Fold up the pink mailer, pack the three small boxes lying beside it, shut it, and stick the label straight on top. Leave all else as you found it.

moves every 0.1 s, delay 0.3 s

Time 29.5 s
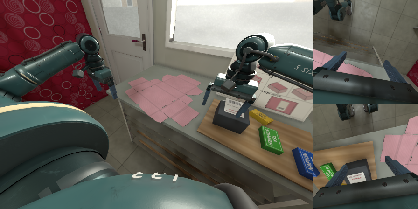C542 R561574321500600500417500555110e600531258 L440579355500600500418500557110e388546304 E534542

hold
R500498500 L500498500
R500493500e500492500 L500492500e500492500
R500485500e500485500 L500485500e500484500
R500479500e500480500 L500480500e500480500
R500475500e499477500 L500475500e501479501
R500476500e499478500 L500476500e501480501
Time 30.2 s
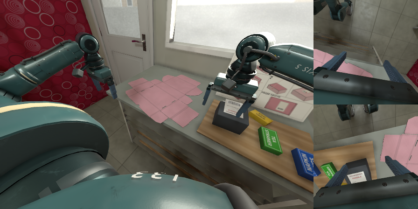C542 R561574321500600500417500556110e600531258 L440578355500600500418500557110e388547304 E534542

R500481500e500482500 L500482500e500482500
R500482500e500482500 L500482500e500481500
R500482500e500482500 L500482500e500482500
R500482500e500482500 L500482500e500483500
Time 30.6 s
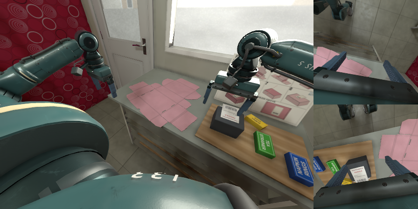C542 R561572322500600500417500556110e600530258 L440576355500600500418500557110e388546304 E534542

R500483500e500482500 L500482500e500482500
R500483500e500483500 L500483500e500482500
R500483500e500483500 L500484500e500483500
R500484500e500483500 L500484500e500483500
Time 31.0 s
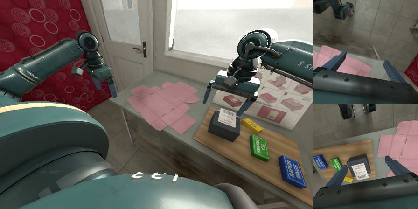C542 R561572322500600500417500555110e600531258 L440576355500600500418500557110e388547304 E534542

R500485500e500484500 L500485500e500483499
R500489500e501487500 L500489500e499485499
Re501493500 Le500491499
hold
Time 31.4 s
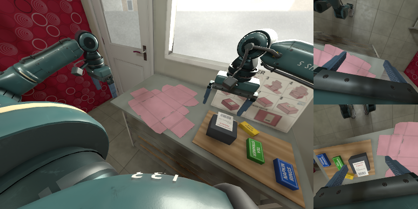C542 R561573322500600500417500555110e600530258 L440577355500600500418500557110e388546304 E534542

hold
hold
hold
E497501
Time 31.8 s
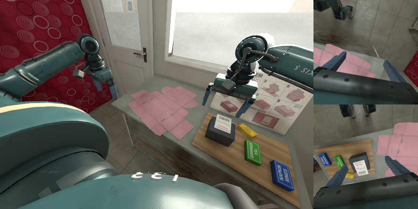C542 R561575322500600500417500555110e600531258 L440579355500600500418500557110e388546303 E534542

E478506
E449514
E422521
E410524
E421521
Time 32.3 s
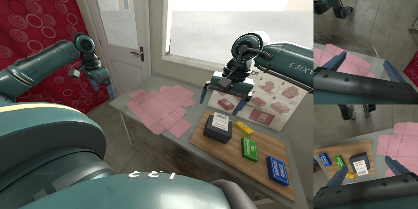C543 R556574325500600500414500551110e598530263 L433578352500600500415500553110e384546298 E531543

E449513
hold
hold
hold
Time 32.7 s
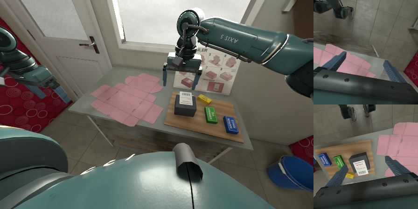C548 R519572339500600500402500519110e580528296 L395576322500600500402500520110e367544255 E511548

hold
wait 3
B500502499
B501505498
B501508497
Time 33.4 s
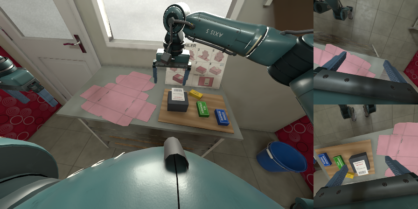C549 R513572340500600500401500513110e576528300 L390576317500600500401500515110e366543248 E507549

B501511496
B502514495
B502516494
B503519493
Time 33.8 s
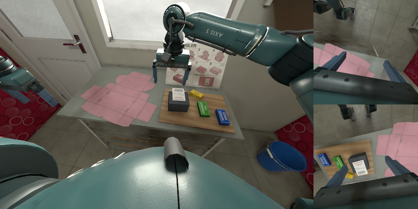C549 R513572340500600500401500513110e577528300 L390576317500600500401500515110e366543248 E507549

B503522492
B503525491
B503527490
B504529489
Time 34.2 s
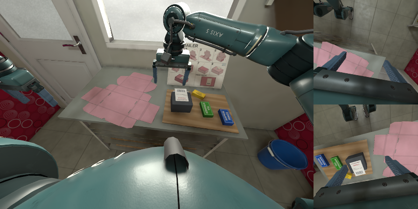C549 R513572340500600500401500513110e577528300 L390576317500600500401500515110e367543247 E507549

B505530488
B505532488
B504534487
B504536487
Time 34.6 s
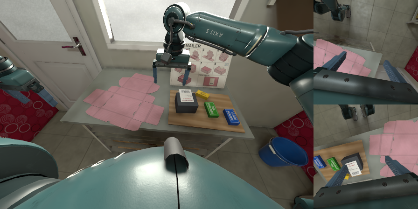C549 R513572340500600500401500513110e578528300 L390576317500600500401500515110e367543247 E507549

B505537486
R500500500 B506537486
B506538486
B505539486
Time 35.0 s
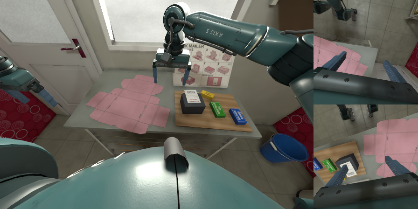C549 R513572340500600500401500513110e578528300 L390576317500600500401500515110e368543247 E507549

B505539485
B505538485
B505538486
B505538486
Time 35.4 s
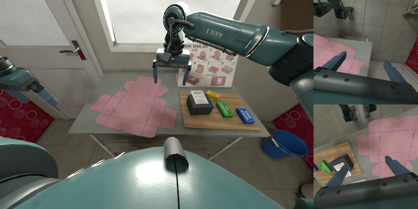C549 R513572340500600500401500513110e578528300 L390576317500600500401500515110e368543247 E507549

B505537486
B505536487
B505534487
B505533487
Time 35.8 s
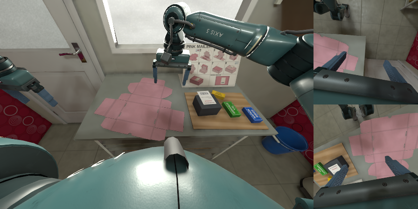C549 R513572340500600500401500513110e578528300 L390576317500600500401500515110e368543247 E507549

B504531488
B504529489
B504527490
B504525491
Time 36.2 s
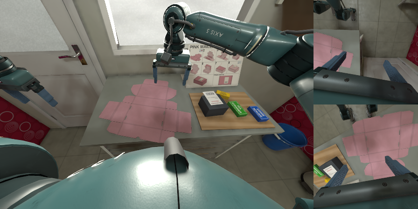C549 R513572340500600500401500513110e578528300 L390576317500600500401500515110e367543247 E507549

B503523492
B502520493
B502517493
B502514494
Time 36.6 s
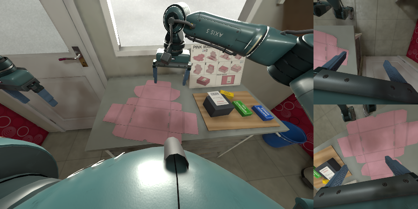C549 R513572340500600500401500513110e577528300 L390576317500600500401500515110e367543247 E507549

B502511496
B501509497
B500506498
hold
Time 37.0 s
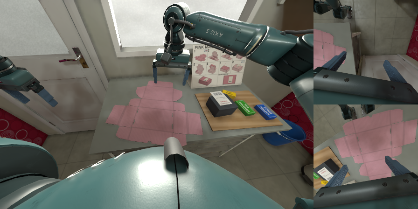C549 R513572340500600500401500513110e577528300 L390576317500600500401500515110e366543248 E507549

hold
hold
hold
hold
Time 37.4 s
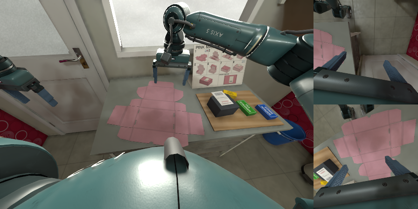C549 R513572340500600500401500513110e577528300 L390576317500600500401500515110e366543248 E507549

R494501498498503503460
R488502495497506507460
R481503493495508511460
R477502492493511513460
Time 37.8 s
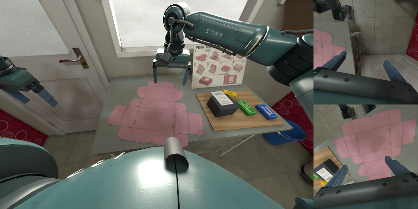C549 R513572340499600500401499514110e576528300 L390576317500600500401500515110e366543248 E507549

R473500491491513515460
R471498491490515516460
R471496492488516516460
R472493493487516515460
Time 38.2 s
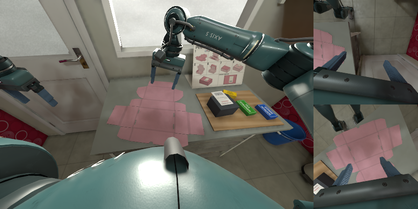C549 R504573337481598492405484529077e576532301 L390576317500600500401500515110e366543248 E507549

R474491495487517515460
R475490497487517515460
R476488498486517514464
R476486500484518513500
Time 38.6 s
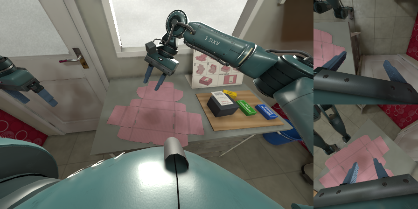C549 R491570334456588483421471554041e576538301 L390576317500600500401500515110e366543248 E507549

R478484503483518513500
R480483505483518513500
R482483507483518513500
R484482509482519513500
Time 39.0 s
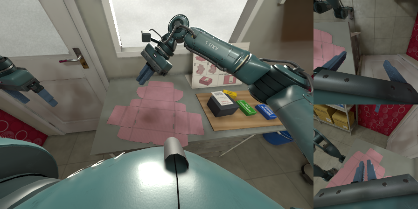C549 R481564333434572479446473580005e576544301 L390576317500600500401500515110e366543248 E507549

R486482513481519512500
R488482515480518512500
R490483517480518512500
R492484519480518511500
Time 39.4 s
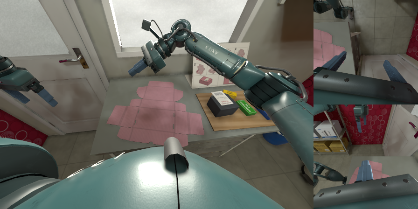C549 R473556337416552484475490596000e575549301 L390576317500600500401500515110e366543248 E507549

R495485521479519511500
R497486523478519511500
R500488525478518511500
R502490526478518512500
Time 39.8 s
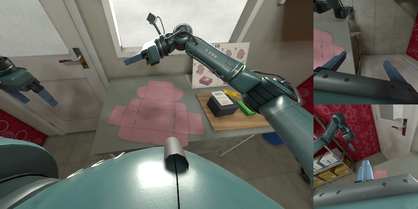C549 R469549345406533496502519598000e575553300 L390576317500600500401500515110e366543248 E507549

R505492528477518512500
R507493528477518511500
R510495529477518511500
R512498529477518512500
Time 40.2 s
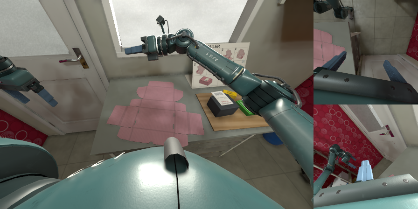C549 R469544356402517514521553582000e576554299 L390576317500600500401500515110e366543248 E507549

R514502530476518512500e509484500
R515504529476518511500e509479500
R518507528477518511500e507476501
R519510527477518512500
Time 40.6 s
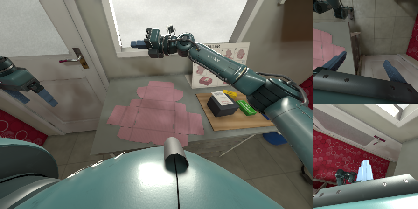C549 R474542369407509536527582551000e579553299 L390576317500600500401500515110e366543248 E507549

R521512526476518512500
R523515525476518512500
R525517523476519512500
R526520521476519512500
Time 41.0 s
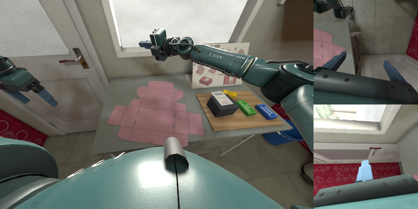C549 R482546381418510557520597511000e582542299 L390576317500600500401500515110e366543248 E507549

R526523518477519511500
R527526515477519511500
R527527512477519511500
R528529509477520511500
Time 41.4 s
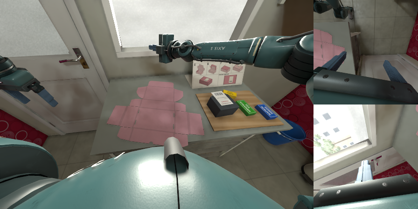C549 R493554391434520572498596473000e580525299 L390576317500600500401500515110e366543248 E507549

R528530506477520510500
R526530502479519510500
R520524500483516508500
R515518498487512505500
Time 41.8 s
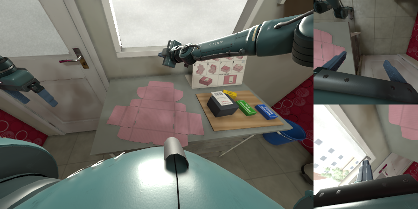C549 R506567396452536580471579446000e573515298 L390576317500600500401500515110e366543248 E507549

R512514498490510504500e492496499
R511515497490509504500e500502500
R513516496490510505500e501503501
R513516495489511505500e501501500
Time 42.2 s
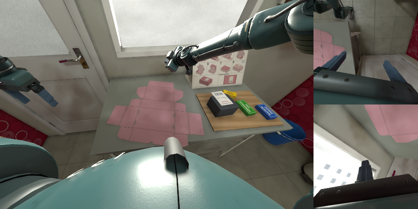C549 R514576396465551579450561439000e565509297 L390576317500600500401500515110e366543248 E507549

R513517493488511505500e502502501
R514518492488512505500e505505502
R518524489485516506500e515513503
R521529484481519507500e525522504
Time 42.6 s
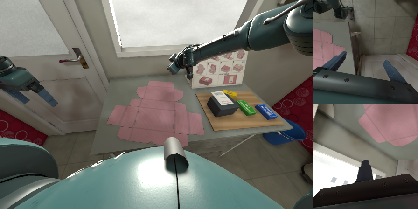C549 R520583394473561575436547439000e565509297 L390576317500600500401500515110e366543248 E507549

R522530479479521507500e527526503
R521528476479522506500e524527502
R519526473480522506500e519525502
R518525471480521505500e514518500
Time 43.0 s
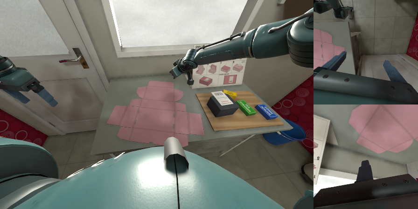C549 R528594388485576563418526449000e572515298 L390576317500600500401500515110e366543248 E507549

R517523468479521504500e507511500
R515519467479521503500
R512517467481520502500
R509513469482518501500
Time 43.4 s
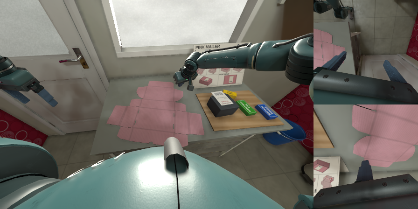C549 R536605376494592540404506474000e580525298 L390576317500600500401500515110e366544248 E507549

R507509472484515501500
R505507477487512501500
R504505483491508500500
R503502489494505499500e499498500
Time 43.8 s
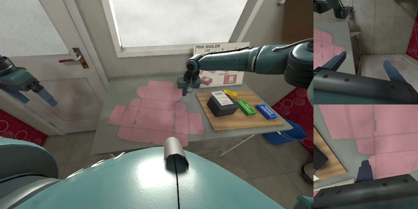C549 R541612361499599513400499502000e582527298 L390576317500600500401500515110e366543248 E507549

R501501494497503500500e499497500
R500500499499501500500
hold
hold
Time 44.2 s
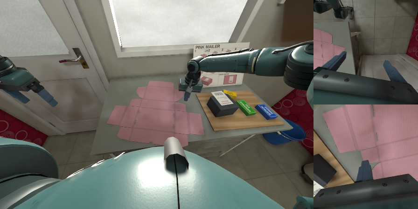C549 R542614355500600500401500514000e583529298 L390576317500600500401500515110e366544248 E507549

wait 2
L500501500
L499503500500500499500
L499504499500500498500
L499505499500500498500
L499507499500500498500e501508498
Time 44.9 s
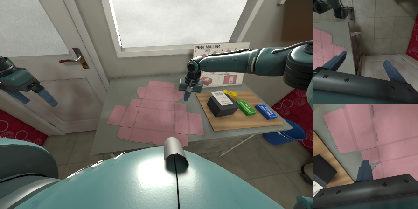C549 R542614355500600500401500514000e583529298 L390576317500600500401500515110e366543248 E507549

L499509499499500497500e500509497
L499510499499500496500e501509498
L500512499500500495500e501509496
L502514500500500495500e501510496
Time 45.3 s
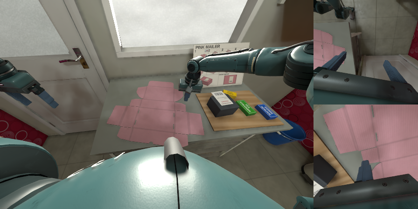C549 R542614355500600500401500514000e582529298 L389579316503600500401503515110e366545247 E507549

L503516499499501494500e501511496
L504517501500502494500e502514498
L506519501500502493500e503517498
L509520503500502492500e503516500
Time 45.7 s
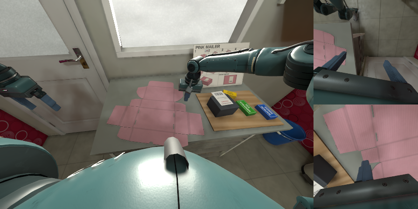C549 R542614355500600500401500514000e583529298 L389584316510600499402510514110e366549245 E507549

L512521504500503492500e504518501
L515522505501504492500e505520502
L519522506501504491500e506521504
L524523507501505490500e507521507
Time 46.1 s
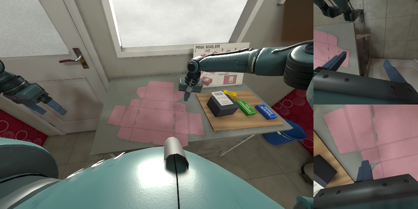C549 R542614355500600500401500514000e583528298 L392592316520598498404520517110e367556245 E507549

L528522509501507490500e509523510
L531521511502508490500e510522513
L535521512502509491500e511521516
L539519513502510491500
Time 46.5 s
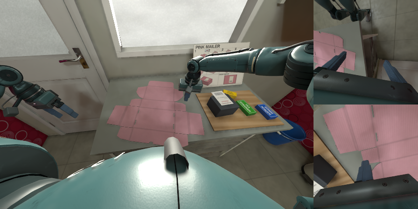C549 R542614355500600500401500514000e583528298 L400602319533594497409533524110e370565247 E507549

L543516514503511491500
L546514514503512491500e514516523
L548512513503513492500e515513526
L549509513504514493500e516510528
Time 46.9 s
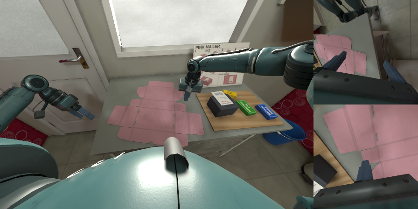C549 R542614355500600500401500514000e583528298 L415611324546589494418545537110e375574254 E507549

L550506512505514495500e516507529
L550503511505515496500e517504531
L549502509506516496500e518501532
L548501508506516497500e518497532
